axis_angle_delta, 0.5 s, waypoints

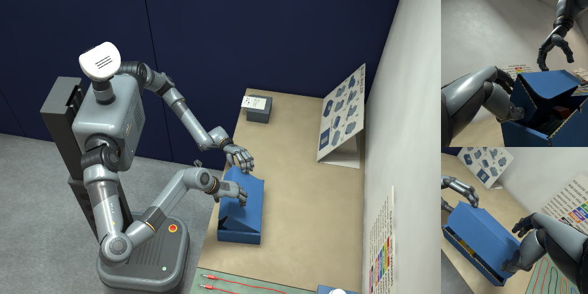R 494 -145 1010, 1 7 -100, 97 22 2, 71, tips 17 3 124, 28 90 125, 6 90 125, -16 90 121. L 522 39 936, 38 -79 -47, -55 22 -81, 44, tips 17 -17 123, 26 -77 125, 6 -77 125, -15 -77 121. Base. Camera 603 -1050 2406, -9 63 -77, 99 12 -2

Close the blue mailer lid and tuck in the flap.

right position: -0.2 3.5 -5.1; rotation: -0.18 -0.59 -0.79 16.3; gripper: 7.1; thumb: 0.0 0.0 0.0; index: 0.0 0.1 0.0; middle: 0.0 0.0 0.0; ring: 0.0 0.0 0.0
left position: 0.0 0.0 -0.1; rotation: -0.94 -0.14 -0.30 0.1; gripper: 4.0; thumb: 0.1 -0.1 0.0; index: 0.0 0.3 0.0; middle: 0.0 0.0 0.0; ring: 0.0 0.0 0.0
base: 0.0 0.0 0.0
